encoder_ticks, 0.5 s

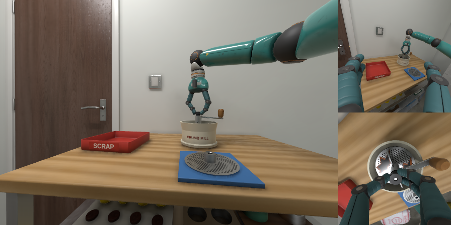R joints 114 77 -72 74 -81 101 -5, 582 -369 144, 0 -1 -100, -87 -49 0, 17, tips 0 -17 144, 12 14 145, -12 20 146. L joints 46 58 29 131 -76 61 -90, 441 178 318, 48 -87 -7, -87 -49 8, 126, tips 0 75 145, 12 -74 147, -12 -74 147. Torso joints 393. Base. Head -25 0. Camera 179 -39 141, 91 -42 0, -42 -91 0
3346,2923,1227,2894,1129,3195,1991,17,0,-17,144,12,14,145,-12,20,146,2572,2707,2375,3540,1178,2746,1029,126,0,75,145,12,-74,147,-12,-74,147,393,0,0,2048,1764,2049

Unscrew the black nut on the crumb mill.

3321,2921,1274,2908,1119,3217,1304,2,0,16,123,12,-8,134,-12,-11,132,2570,2707,2380,3543,1180,2747,1030,126,0,75,145,12,-74,147,-12,-74,147,393,0,0,2048,1764,2048
